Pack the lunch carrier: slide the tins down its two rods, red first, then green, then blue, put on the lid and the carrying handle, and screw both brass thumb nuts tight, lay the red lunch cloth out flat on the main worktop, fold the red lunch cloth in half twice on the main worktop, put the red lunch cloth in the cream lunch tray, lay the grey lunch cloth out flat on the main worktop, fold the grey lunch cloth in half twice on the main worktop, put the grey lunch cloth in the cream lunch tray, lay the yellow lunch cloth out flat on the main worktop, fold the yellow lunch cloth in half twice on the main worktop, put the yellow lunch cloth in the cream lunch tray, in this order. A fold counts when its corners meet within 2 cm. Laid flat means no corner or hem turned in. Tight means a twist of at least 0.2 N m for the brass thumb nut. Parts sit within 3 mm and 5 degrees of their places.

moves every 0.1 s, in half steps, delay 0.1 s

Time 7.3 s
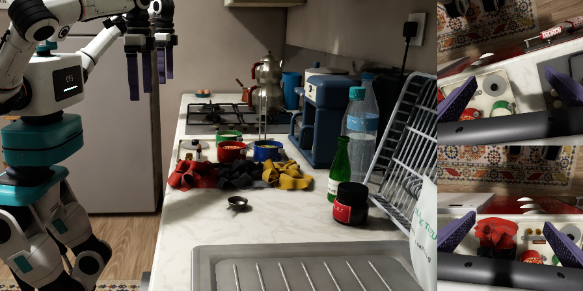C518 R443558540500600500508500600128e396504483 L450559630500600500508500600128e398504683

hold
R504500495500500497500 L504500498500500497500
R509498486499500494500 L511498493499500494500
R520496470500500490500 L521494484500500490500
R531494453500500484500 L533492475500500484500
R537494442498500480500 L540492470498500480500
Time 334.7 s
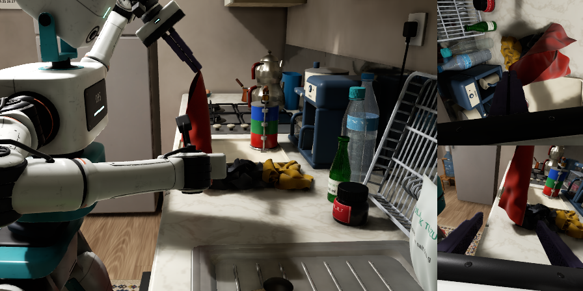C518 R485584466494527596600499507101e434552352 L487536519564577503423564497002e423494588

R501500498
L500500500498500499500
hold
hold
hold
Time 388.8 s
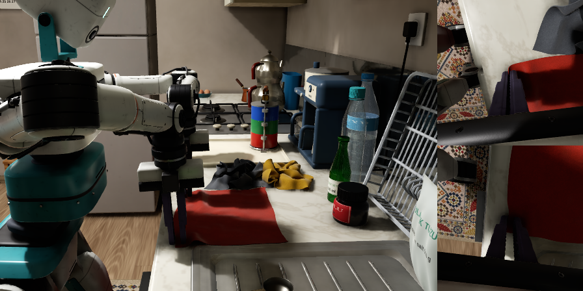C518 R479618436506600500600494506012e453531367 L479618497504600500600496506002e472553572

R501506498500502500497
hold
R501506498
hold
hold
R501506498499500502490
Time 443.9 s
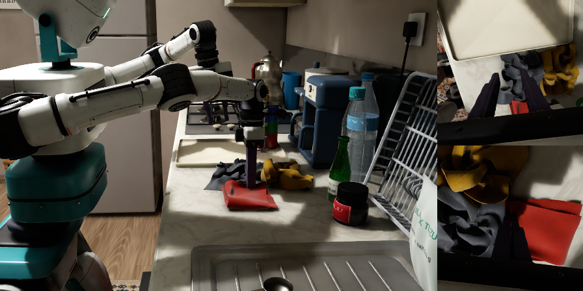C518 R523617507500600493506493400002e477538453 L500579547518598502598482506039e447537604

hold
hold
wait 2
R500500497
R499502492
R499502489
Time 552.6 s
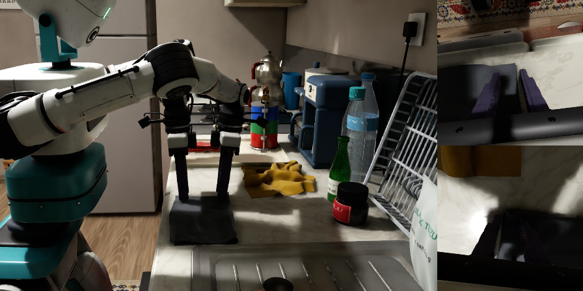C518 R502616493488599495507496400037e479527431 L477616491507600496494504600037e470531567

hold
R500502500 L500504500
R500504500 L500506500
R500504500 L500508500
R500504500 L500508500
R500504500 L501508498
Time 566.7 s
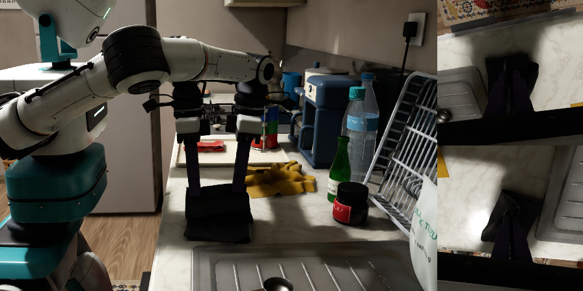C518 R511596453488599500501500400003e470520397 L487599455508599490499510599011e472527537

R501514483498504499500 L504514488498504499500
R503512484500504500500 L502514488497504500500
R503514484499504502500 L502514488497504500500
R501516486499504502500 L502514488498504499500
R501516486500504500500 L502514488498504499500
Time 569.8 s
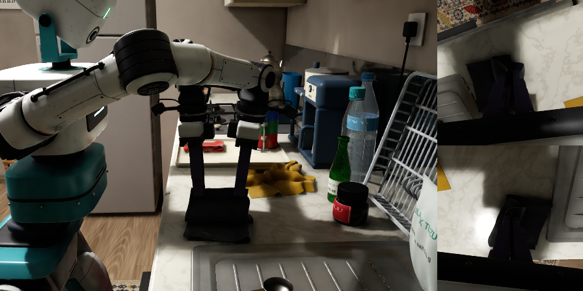C518 R512601459488599499489498401003e473521402 L489604466507599491511508599011e473529545

R500498518 L502500523503500500500
R500500513 L500500516
L501500508502500501500
L500500503502500501500
R500500500
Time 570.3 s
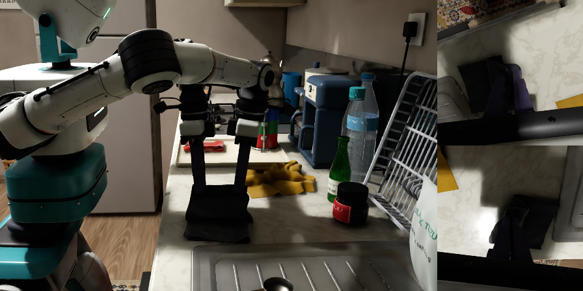C518 R512600463488599499489498401003e474521405 L490604470507599493511506599011e473529549

hold
hold
R501500506 L501500506
R501500511 L501500508
R502500517 L501500514
R502500520498502499500 L500500518503500500500
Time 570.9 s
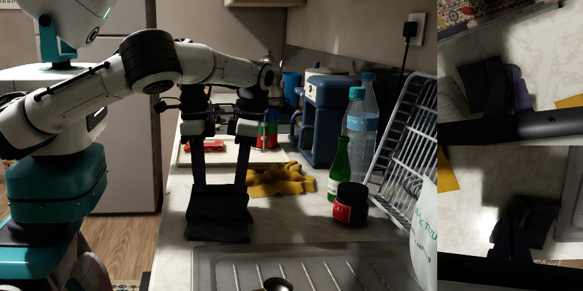C518 R512600464488599499489498401003e474521406 L490604471507599493511506599011e473529550

R502500523 L502500520
R502500523 L502500520503500500500
R502500523 L502500520
R505500522 L502500520
R502502523 L502500520503500500500
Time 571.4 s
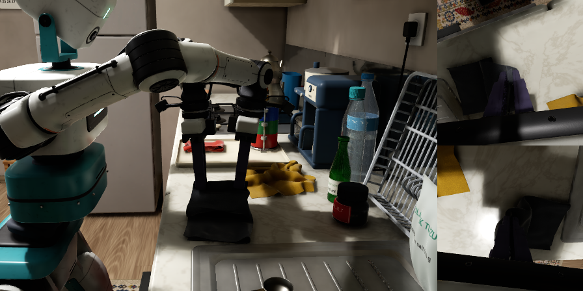C518 R513600470488599499488497401003e475522412 L490604476507600495511505599011e472529554

R502502523 L502502520e497494510
R502502523 L502502517e496492512
R504504521 L502504517
R504508521 L502506517502500501500
R504508521 L502506517
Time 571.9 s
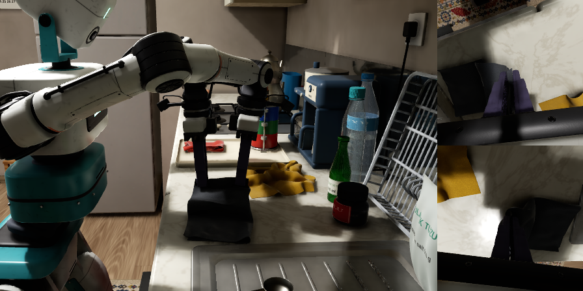C518 R513601476488599499488497401003e477523417 L491604481508600496511503599011e471528558

R502506517 L501506514503500500500
R501506511 L500504510
L499502504
R502500501
hold
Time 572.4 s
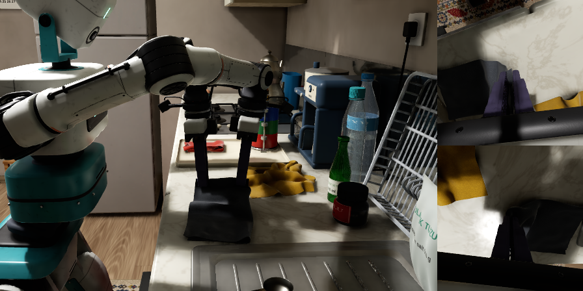C518 R514603480488599499488497401003e478524421 L491605485507600497511502599011e471529560

hold
R498496496 L501494496
R498492490 L499490492
R498486483 L499484486497500500500
R498484480502500501500 L498482483
R498486477e492486481 L498482480
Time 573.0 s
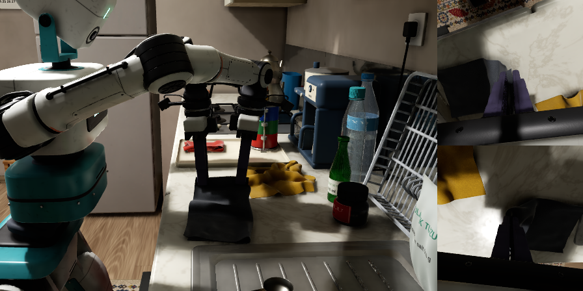C518 R514601478488599499488498401003e477523419 L491603483507600496511503599011e471528559

R498488477 L499484479
R498490477 L498488477497500500500
R496494476 L498492477
R497496475502500501500 L498496477
R499496473503500500500 L497498475498500499500
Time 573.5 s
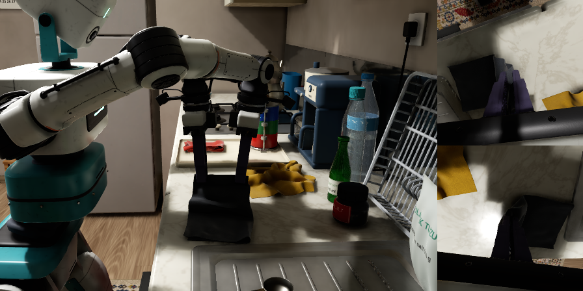C518 R513598472488599500488498401003e475520413 L490599477507600495511504599011e471527554

R499498473503500500500 L499498473
R497498475 L499498473
R499498476502500501500 L497498475497502500500
R499500476504500501500 L497500475
R497502475 L499502476
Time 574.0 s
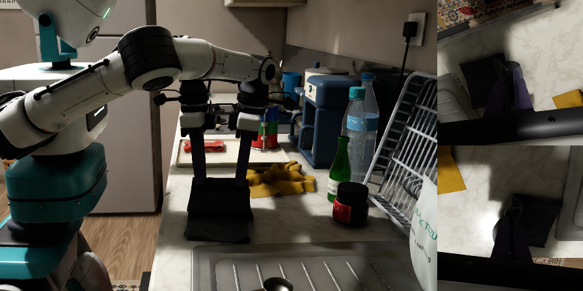C518 R513597465488599502488501401003e473520406 L490599470507600494512506599011e472527548

R497504475503500500500 L499504476
R499508476504500501500 L498508477498500499500
R500512477504500501500 L499510479e500500484
R498516477503500500500 L501512480497500500500e500502484
R498516477503500500500 L501514480
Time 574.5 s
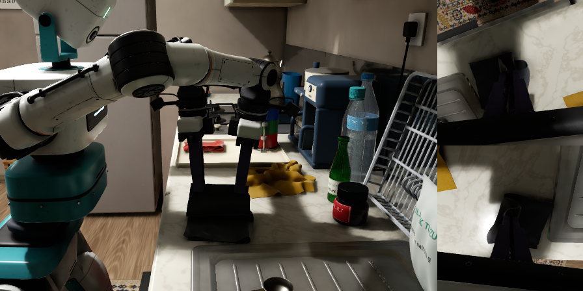C518 R512599458487599506489505401003e472522398 L489600464508599492512507599011e472528543

R500514482504500501500 L500516482497500500500
R500516482507500501500 L500516484
R498518483507500501500 L500518487
R499520486506500499500 L500520487498500499500
R499518489504500501500 L500518490
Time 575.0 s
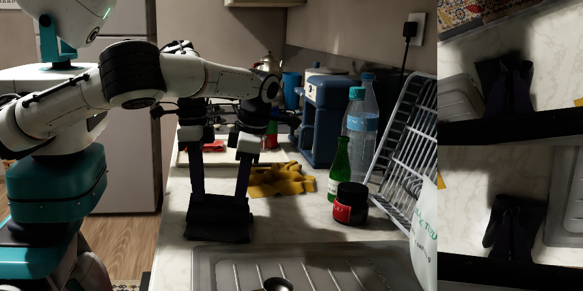C518 R512603453487599511489509401003e470525391 L489605459507599491512508599011e473530539

R501512493 L499512494497500500500
R501506496503500500500 L500506497
R500502500
hold
hold
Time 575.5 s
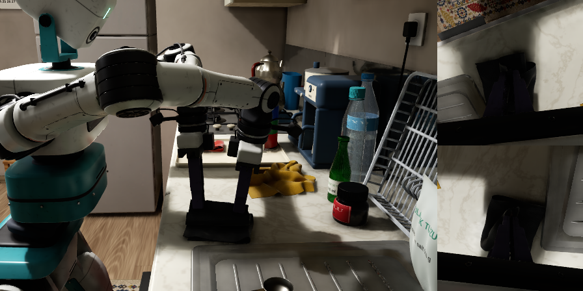C518 R512606451487598514489512401003e469527388 L489608457508599489512510599011e473532539

R500500500500500500521 L500500500500500500513
hold
hold
hold
hold
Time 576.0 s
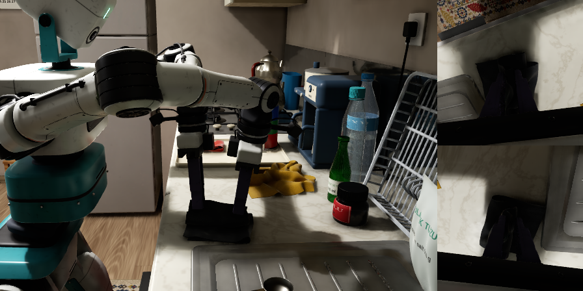C518 R512606451487598514489512401024e469527388 L489608457508599489512510599024e473532539

hold
hold
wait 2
R500500497497500500497 L500498497
R499500492496500499500 L499498494500500500503
R500500487493500499500 L499498489
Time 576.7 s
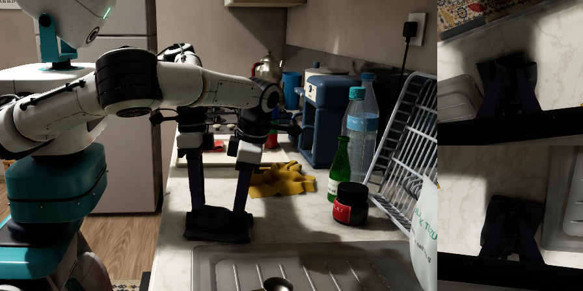C518 R512606451487598513489511401024e469527388 L489607457507599489512510599024e473532538

R498502483493500499504 L499498486498498499507
R500502482493500499500 L497500485
R498502480493500499513 L497500485497500500511
R498502480493500499500 L498502483
R500502482494500501505 L498502483497500500505
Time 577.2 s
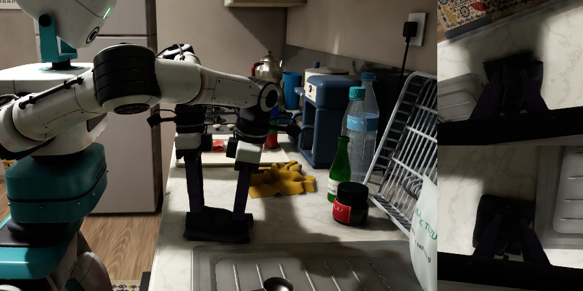C518 R511607446488599506489505401034e468526388 L489607453508599488511511599035e473532536

R500502482494500501500 L497502482
R500502482493500499505 L498502483497500500504
R500502482493500499500e497490503 L498502483
R501504483493500499500 L498502483498500499500
R500504484493500499500 L498502483496500499500
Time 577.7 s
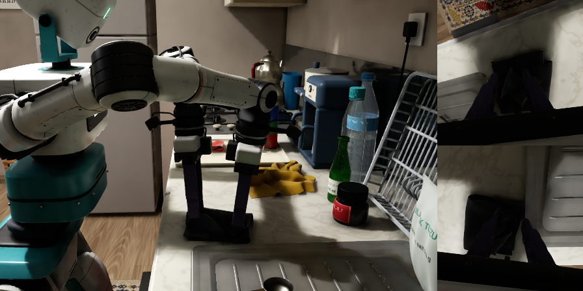C518 R511607441488599500489499401044e468525388 L488608448508599486511513598044e473534532

R500506484492500501500 L498504483493500499500
R499508486490500500500 L498506483493500499500
R499508486490500500500 L498508483494500501500e500502497
R500508484491500498500 L499510486494500501500
R500510487493500499500 L499510486494500498500
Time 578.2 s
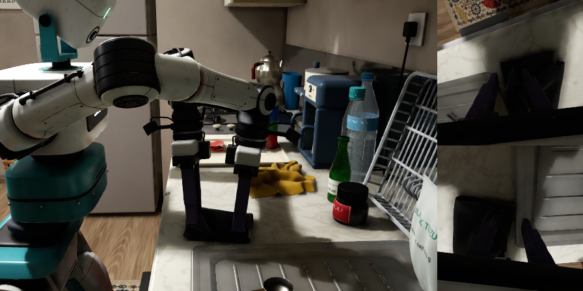C518 R511609437488599492489491401044e468524389 L488609444508598481511518598044e473535531

R499510489492500501500 L497512485494500498500
R500510487490500500500 L498510483494500501500
R500510487491500498500 L497510485494500501500
R499510489493500499500 L499510486493500499500
R499508492494500501500 L499508489
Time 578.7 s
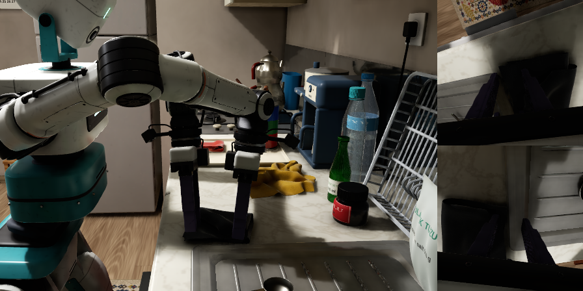C518 R511612433489598484488483402044e469524391 L487612440508597475511524597044e474537530

R499506494e504508501 L499506492497500500500
R500502497497500500500e503510497
Re501504498
hold
hold
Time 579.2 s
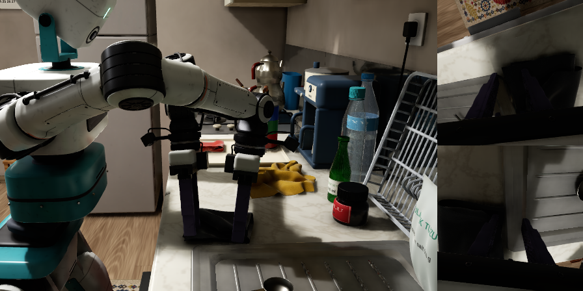C518 R511613432489598481489480403044e470525391 L487613438508596474511525596044e474538530

R500490500503500500500 L500490500
R500476500 L500476500
R500464500506500499500 L500462503
R502460501506500499500 L499458504503502500497
R499470502506498499500 L498462509504506498500
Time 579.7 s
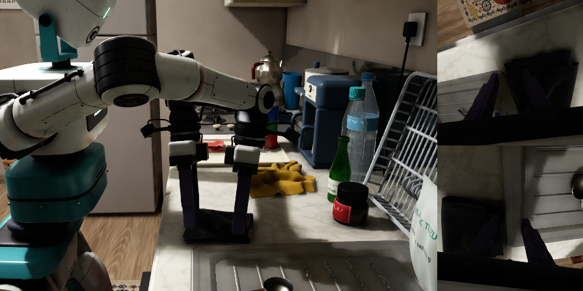C518 R511607432489598485488483402044e468523390 L487608439509596474511525596044e473536531

R499482502506498499497 L497470513506510499500
R496490502506496499500 L495476522507514498497
R493492502504496498500 L495478532508514499494e496478515
R492492501504496498500 L491480539508514499500
R489492501506496499496 L489480545508516499497
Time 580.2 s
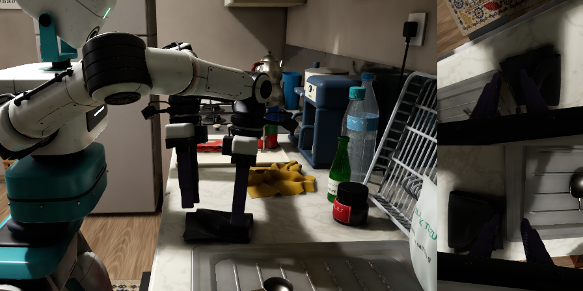C518 R510603433491599489491488401041e466522387 L486600445507597479522519596035e473531533

R487494503506496499500 L487482548508516499500
R487496503504496498500 L487484551508514499497
R486496501504496498500 L487486554508514499500
R485496503506496499495 L487488557508514499497
R485498503506496499500 L487490554508514499500
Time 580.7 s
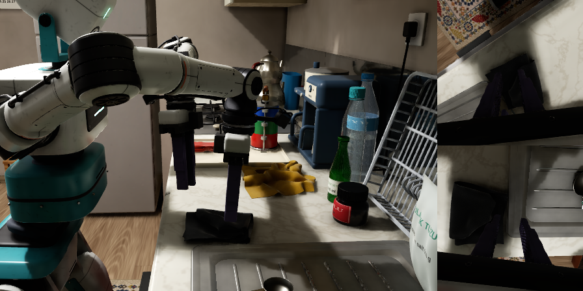C518 R506601433493600493495493400032e463522382 L482595459506599485536512593026e472528542

R483498502506496499500 L490492551508516499496e494486533
R483500502504498498500 L491494549508518499500
R482502503505498497500 L491494546507520501497
R481502505507496498500 L491494546506522502500
R479504504507496498496 L492494548506524502497
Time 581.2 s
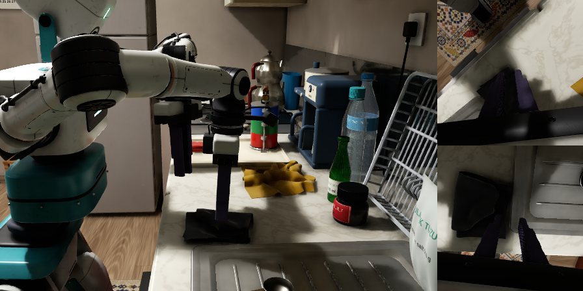C518 R501601434495600498498498400032e459523377 L479593472505599490552506585019e471526553

R476506504504498498500e483498483 L493494546506524502500
R473506504504498498495 L493496546507524501496
R472506503507496498500 L492496548507524501500
R475508503507496498500 L492496548506522502500
R475510503507498498500 L493498546506522502500
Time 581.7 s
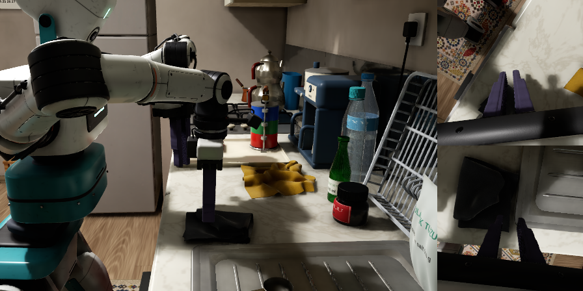C518 R495603435497600504501504400027e454524372 L477592485502600495570502572012e470527563

R473512504505498497497 L495498547506524502496
R475512503505496497500 L495498547506524502500e489500532
R477514502506496499500 L495500547506524502500
R480520502506496499500 L496500546504526501500
R483524502 L498500544503528500500
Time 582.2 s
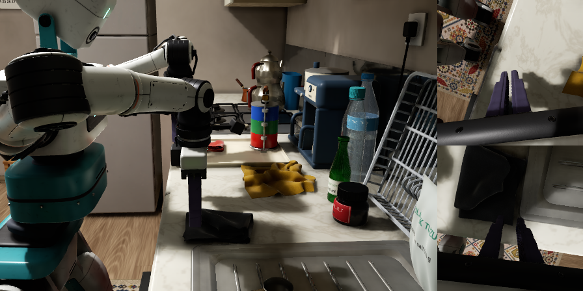C518 R488606436500600509504509401024e450527367 L476591498500600499584500554006e467528572

R487522500502498501500 L499500536501524498500
R490518500502498501500 L498500524500516500500
R496512499 L498500512502508501500
hold
R500500500 L500500500500500500500
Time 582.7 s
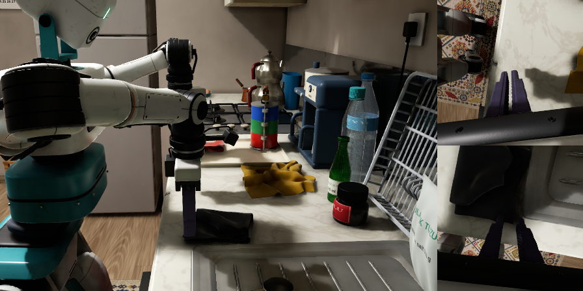C518 R485611436499599511506511401024e449530365 L475591505500600500592500540006e465531580

hold
hold
R503490503498506499500
R506480505497512500500
R511472509496518502500
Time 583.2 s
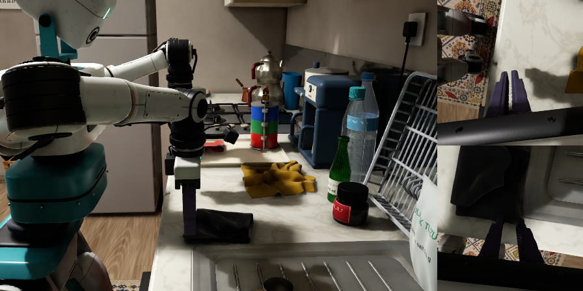C518 R486610436500600510503510401024e449529365 L475591505500600500592500540006e465531580

R514470509496524502503
R514478511496528502500e511472522
R512488510496528502500
R511492512497526500500
R512494510497528500500
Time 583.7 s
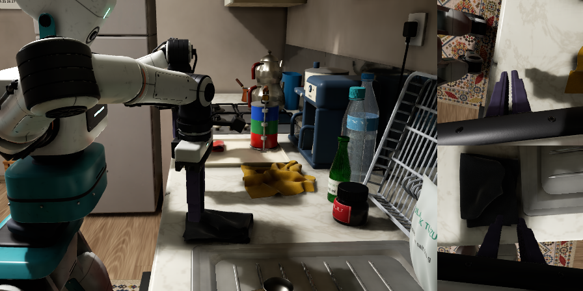C518 R489604439500600506479506402027e452523370 L475591505500600500592500540006e465531580

R511494512497528500500
R511496512497526500500
R511496512497526500500
R510498510497528500504
R510498510497528500500
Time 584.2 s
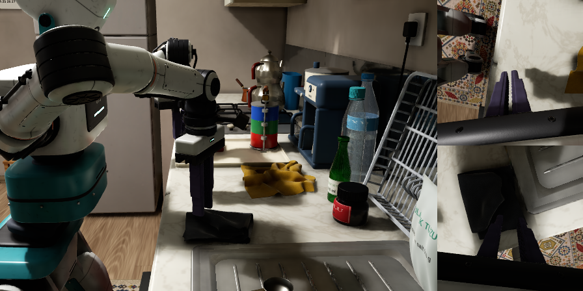C518 R492603442501600503455503411027e455520375 L475591505500600500592500540006e465531580

R510498510499526502500
R508498512499526502500
R508498512497526500500
R507498511497522500500
R505500507497516500500
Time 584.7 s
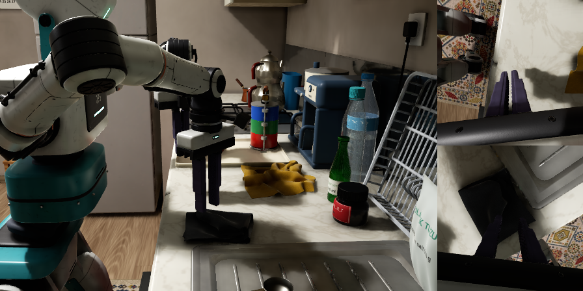C518 R495602445501600501434501425031e458517380 L475591505500600500592500540006e465531580

R503500503500508500500
hold
hold
hold
R497500497500494500500
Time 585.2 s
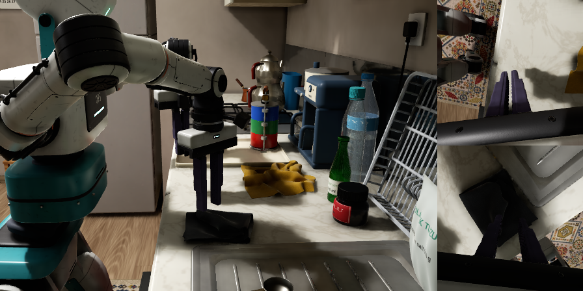C518 R495602446500600500430501429031e459517382 L475591505500600500592500540006e465531580

R492502494500486500500
R489502491501478498500e490500487
R488502490503474500497
R486502489503472500500
R487504487503470500500
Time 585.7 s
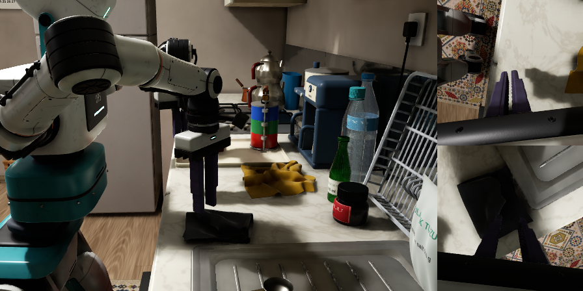C518 R493602444501600502443502418031e457517379 L475591505500600500592500540006e465530580

R489506488503470500500
R489508488503472500500
R489508488503472500500
R489508488501472498497
R488508490501472498500
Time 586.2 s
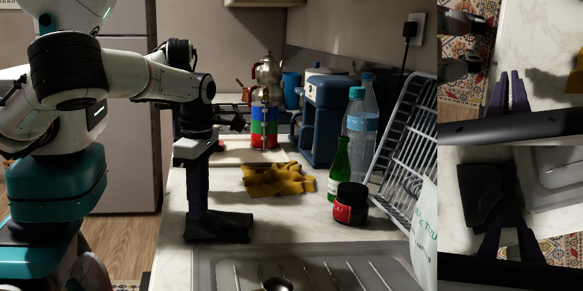C518 R490604440501600505468505405025e454521373 L475591505500600500592500540006e465530580

R489510491503472500500
R490512490503470500500
R492514488503472500500
R492520488503474500500
R490528490503478500500e492512488
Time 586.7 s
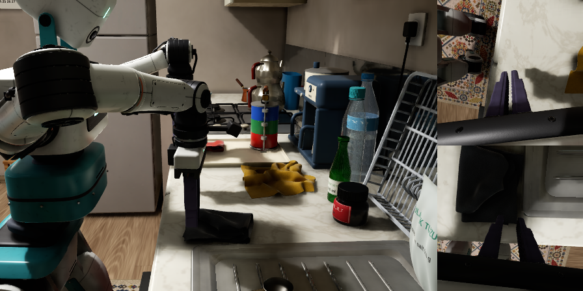C518 R487607437500600507495507400025e451526368 L475591505500600500592500540006e465530580

R493534492501484498500
R497534495501490498500
R498528499
R500520500
R500512500500500500500
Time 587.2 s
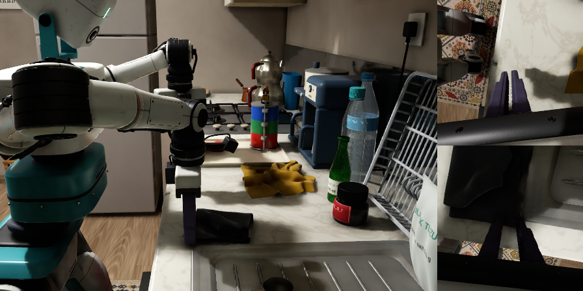C518 R485616436500600509506509401025e451530366 L475591505500600500592500540006e465530580

hold
hold
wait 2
R500502500
R500504500
R500504500
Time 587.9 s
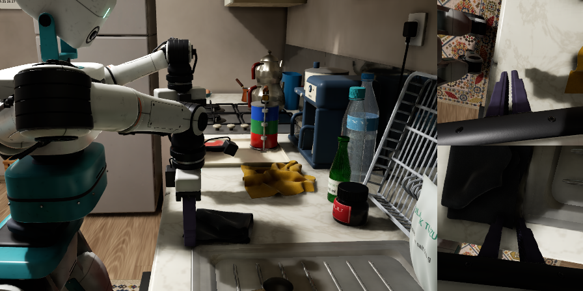C518 R485617436500600509506509401025e451530366 L475591505500600500592500540006e465530580

R500504500
hold
R499504502500500500495
R500504503
R499504504502500501491
hold
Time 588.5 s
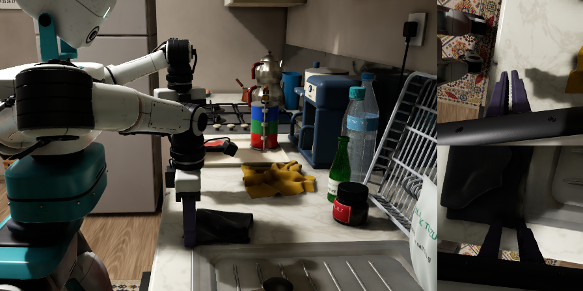C518 R485617436500600508506508401020e451530366 L475591505500600500592500540006e465530580

R499504504500500500495
hold
R499502504
hold
hold
